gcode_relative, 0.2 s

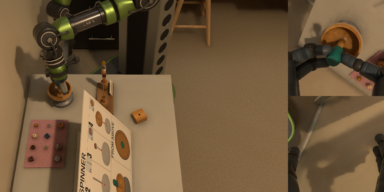R 288 -173 661, 49 0 -87, 86 -15 49, 126, tips 0 -75 146, 12 74 147, -12 74 147. L 477 98 878, -8 -24 -97, 28 93 -25, 12, tips 0 14 128, 12 -15 130, -12 -15 130. Base. Camera 900 814 1961, -46 -34 -82, -67 74 6

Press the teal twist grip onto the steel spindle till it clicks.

T2 G91 G1 X0.0 Y-0.1 Z-5.5 A0.0 B0.0 C0.0 S0.1
